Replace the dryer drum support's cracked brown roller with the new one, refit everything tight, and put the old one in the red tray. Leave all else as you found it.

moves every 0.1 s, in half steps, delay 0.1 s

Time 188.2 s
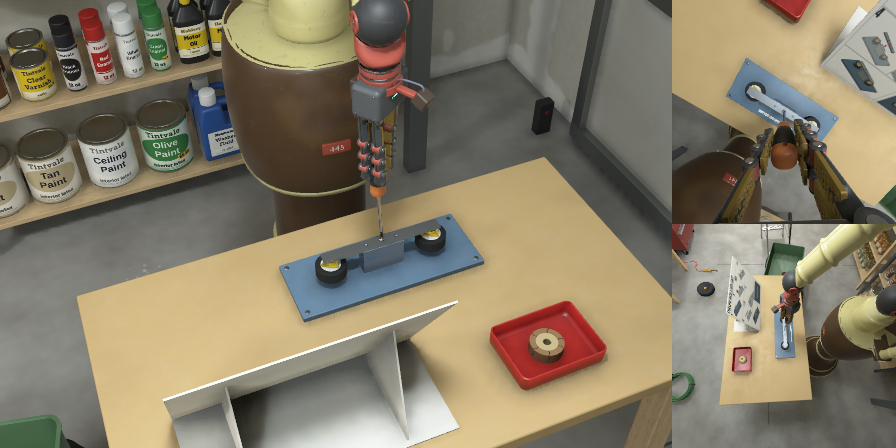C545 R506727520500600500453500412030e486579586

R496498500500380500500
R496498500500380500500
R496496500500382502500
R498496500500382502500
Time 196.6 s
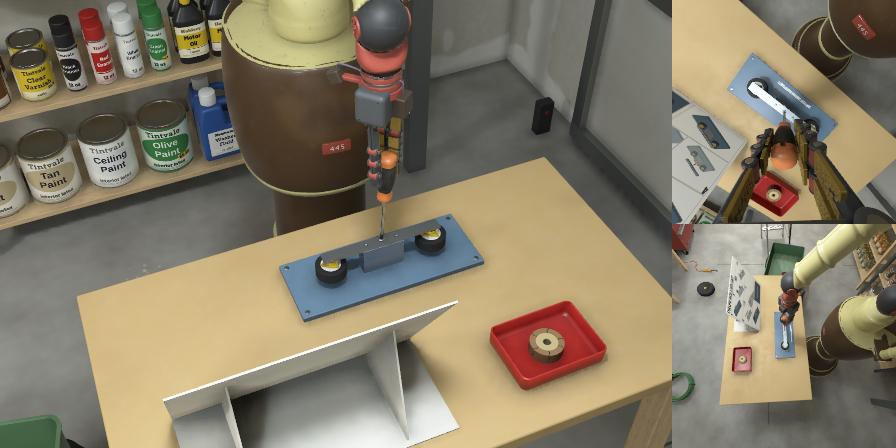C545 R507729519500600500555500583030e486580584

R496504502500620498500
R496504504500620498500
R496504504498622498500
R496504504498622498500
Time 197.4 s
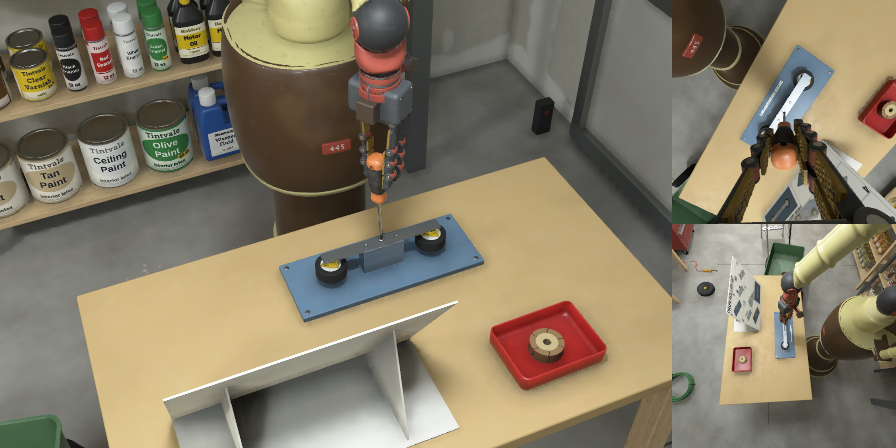C545 R506729519500600501578501437030e486580583

R498504504498622498500
R498504504498622498500
R498504504498620498500
R498504502500622498500
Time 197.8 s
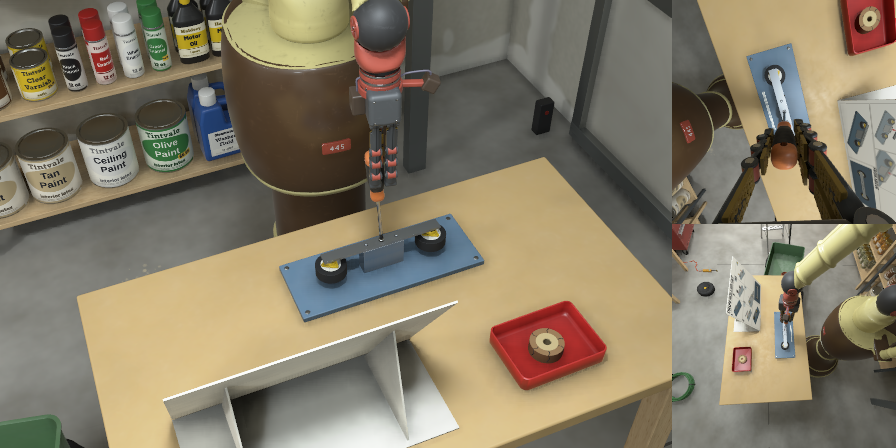C545 R506729519500600500505500400030e486579584

R498504502500622498500
R498504502498622498500
R498504504498612498500
R498504502498574500500
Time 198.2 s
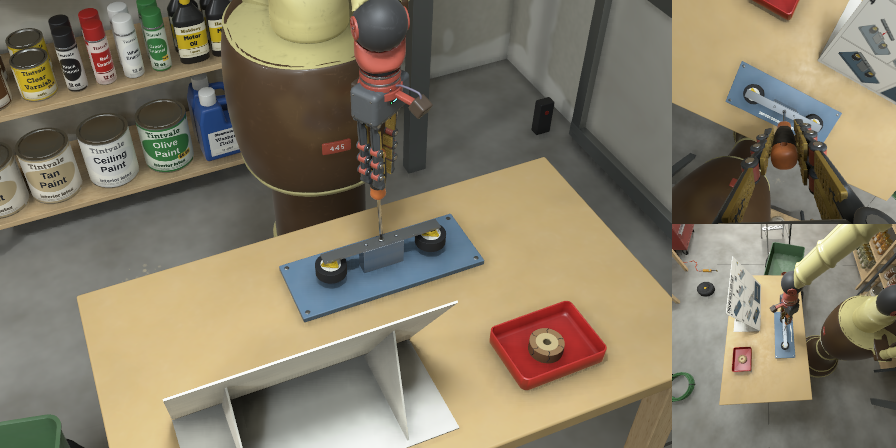C545 R507729519500600501429500429030e486579584

R498504502498532500500
hold
hold
R496494502498488500500
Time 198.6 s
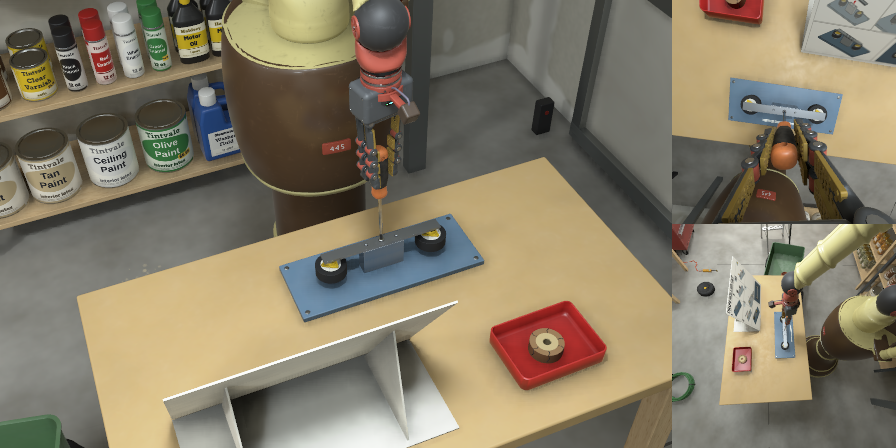C545 R507729519500600500415500447030e486579584

R496488502498470500500
R496486502498434500500
R496490502500402500500
R496496502500384500500
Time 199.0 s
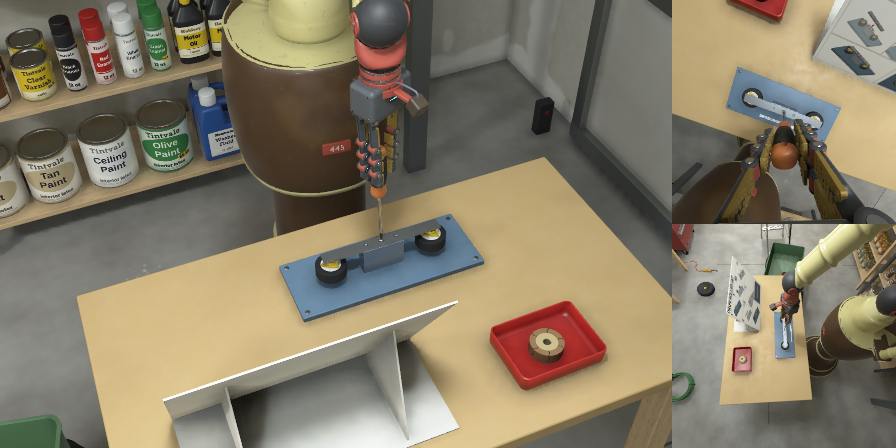C545 R507728519500600500436500423030e486579585

R496496500500382500500
R496496500500382502500
R496496500500382502500
R496498500500382500500
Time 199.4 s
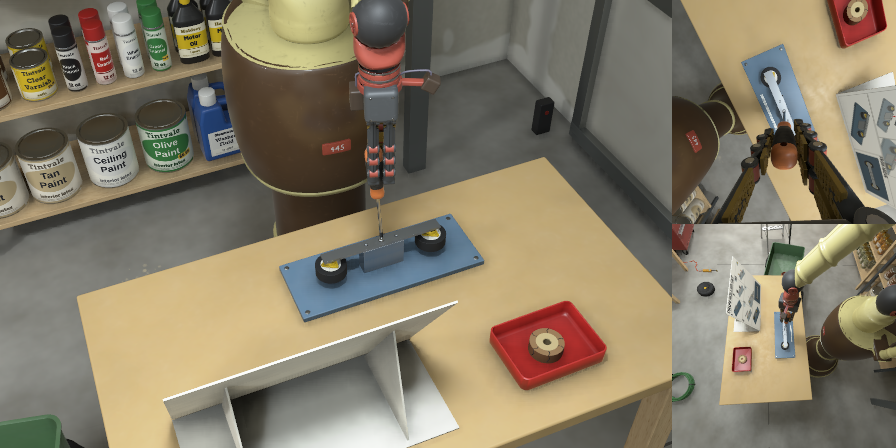C545 R506728519500600500514500401030e486579585

R498498500500380500500
R498496500500380500500
R498496502498380502500
R496496502498382500500
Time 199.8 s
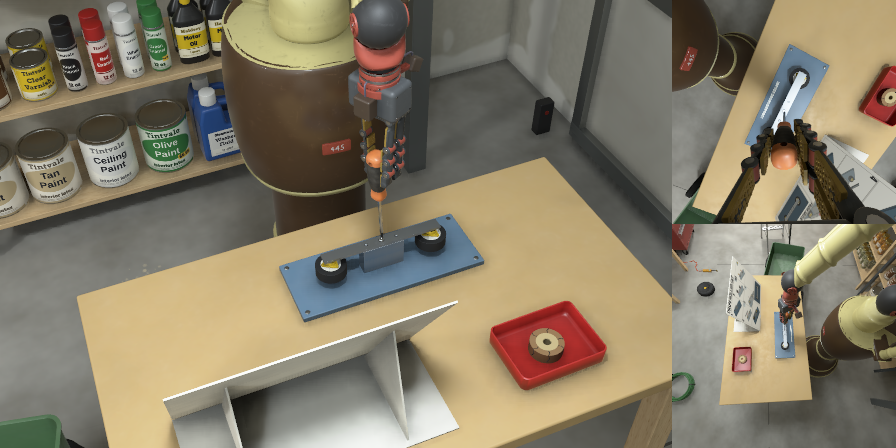C545 R506728519500600500583500444030e486579585

R498498502500382500500
R498496500500382502500
R498496498500380502500
R498496500500380500500
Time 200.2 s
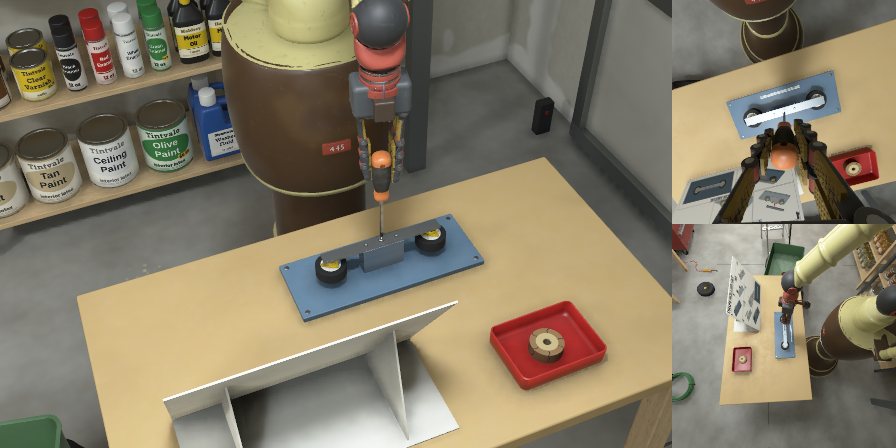C545 R506728519500600500597500523030e486579585

R500498502500382500500
R498498502498382500500
R498496502498380500500
R498496504498380500500
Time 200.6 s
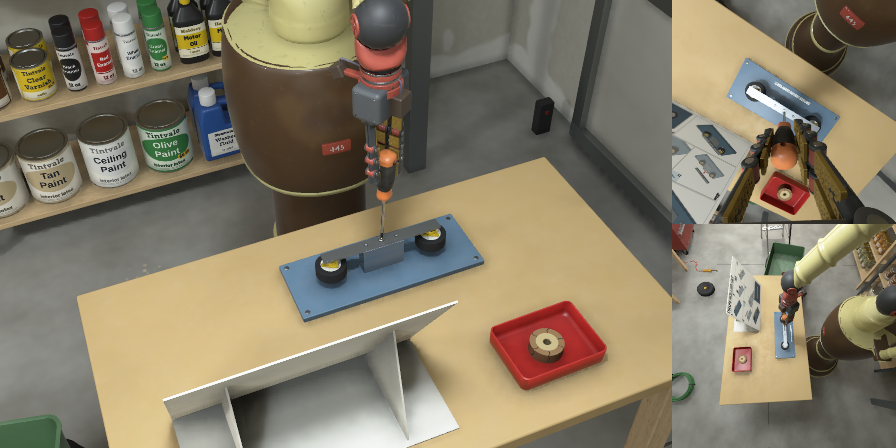C545 R507728519500600500548500588030e486579585

R498496504498382502500
R498498502500382502500
R500498502500388502500
R498502502500426500500
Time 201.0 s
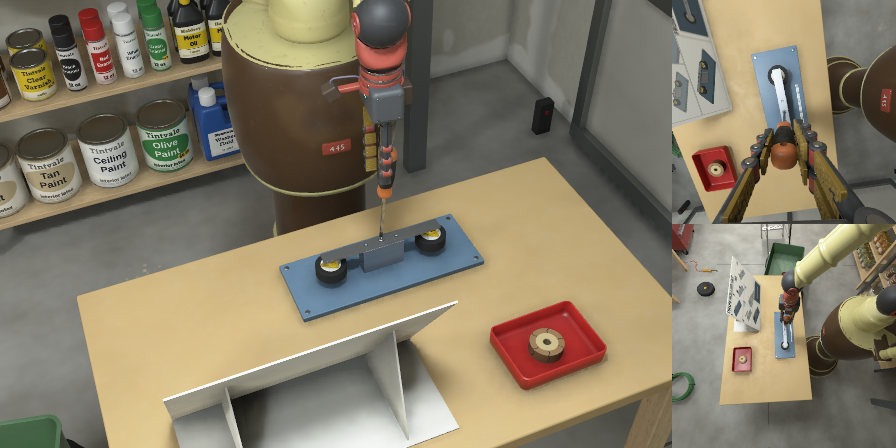C545 R507728519500600500467500595030e486579585

R498508502
R496508502500508498500
R498506502500524500500
R498504502500522500500
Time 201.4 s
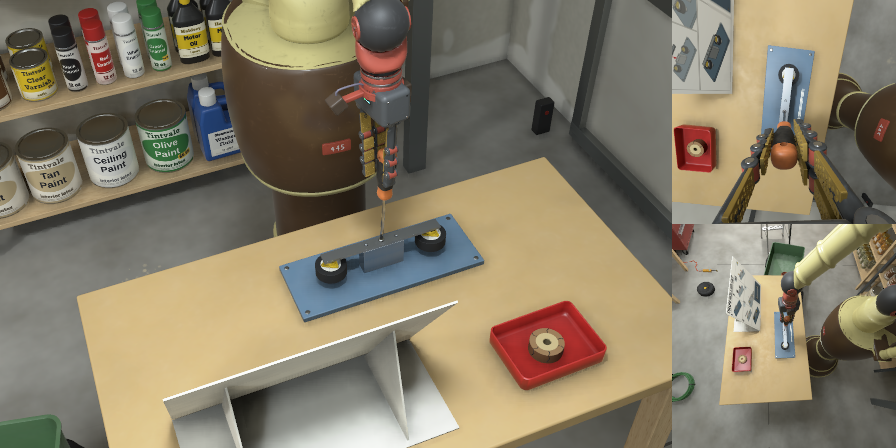C545 R507729519500600500451500587030e486579584

hold
hold
R496506502500546498500
R496506502498590498500
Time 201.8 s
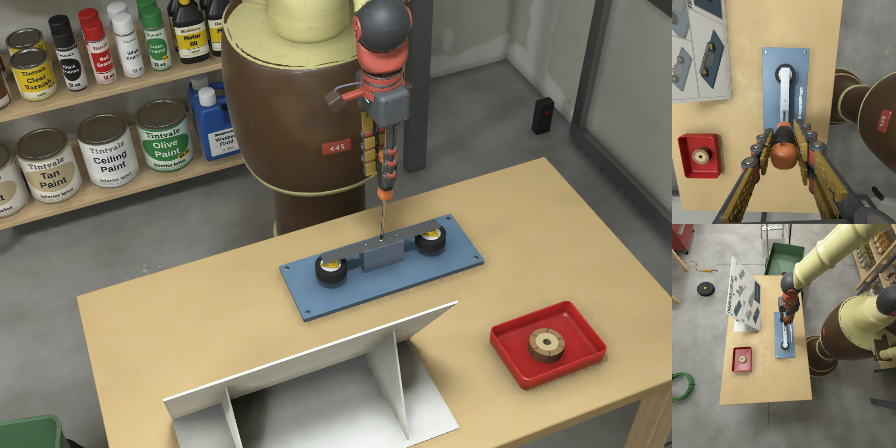C545 R507729519500600500459499591030e487580583

R496506502498616498500
R496506502500618498500
R496506500500618498500
R496506502500618498500
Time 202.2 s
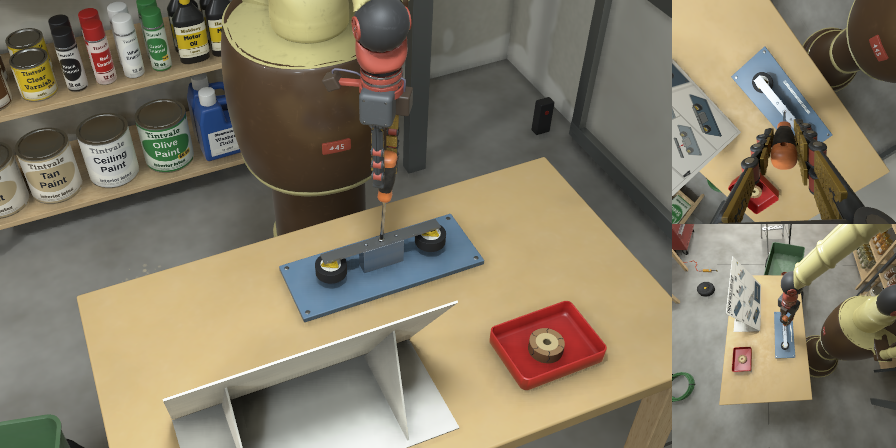C545 R507729519500600500535500594030e487580583

R496506502498618498500
R496506504498618498500
R494508504498618498500
R496508504500614498500
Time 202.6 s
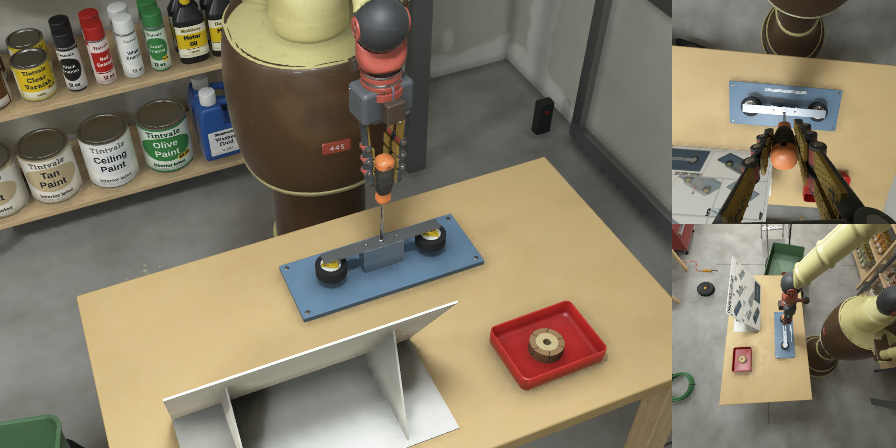C545 R507729519500600500592500539030e487580583

R496508504500594498500
R496508504500572498500
R496508504500558498500
R496508504498556498500
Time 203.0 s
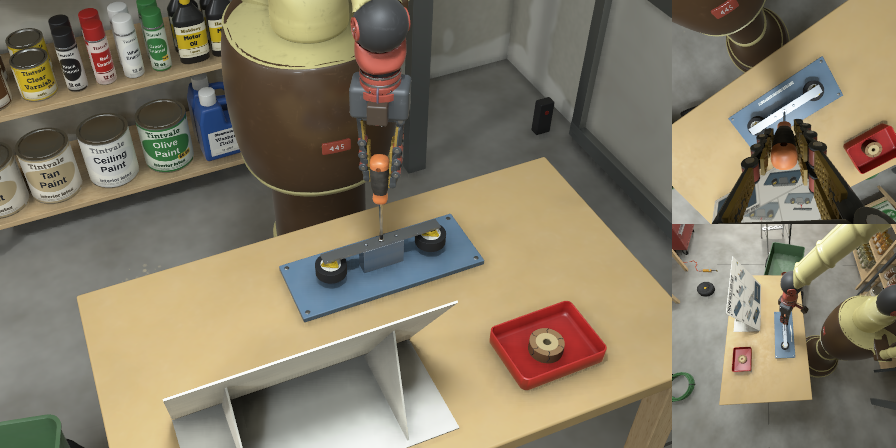C545 R506729519500600500598500480030e487580583

R498508504498556498500
R498508504498556498500
R498508504500556498500
R498508504500554498500
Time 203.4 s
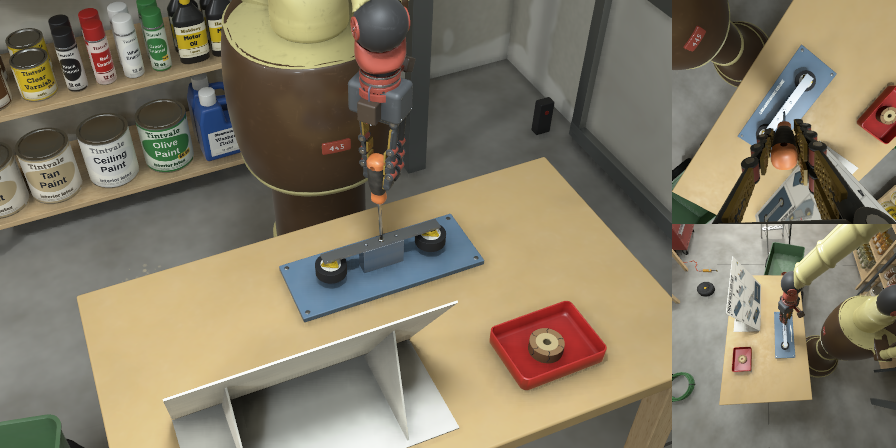C545 R506729519499600500584501446030e487580583

R498508504500544498500
R498508504498532498500
R498508504498526498500
R498508504498524498500
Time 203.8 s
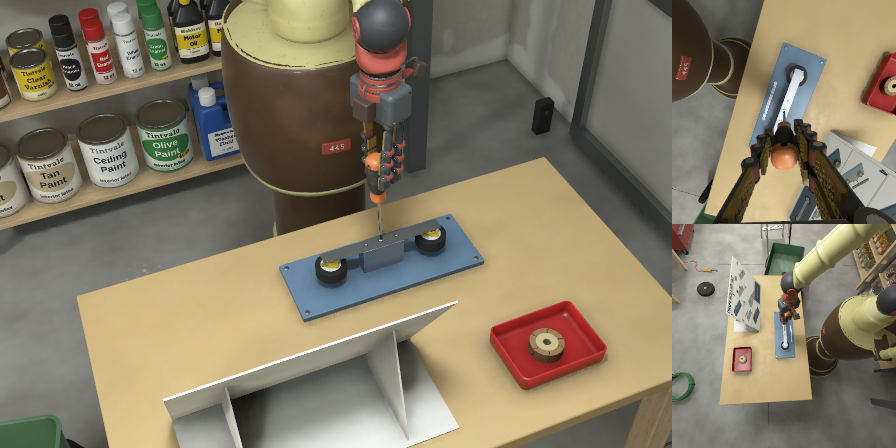C545 R506729519499600500569501427030e487580583

R498508504498522498500
R498508504500522498500
R496508504500522498500
R496508504498524498500
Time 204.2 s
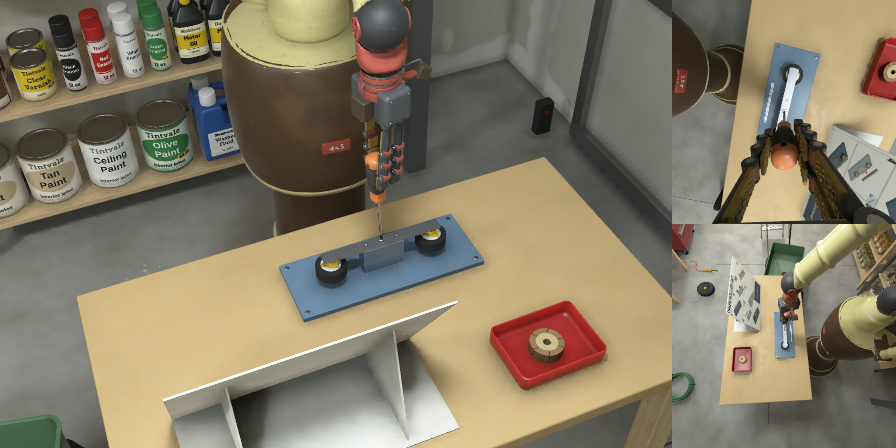C545 R506729519499600500559501419030e487580583

R498508504498524498500
R498508504498524498500
R498508504500524498500
R498508504500524498500
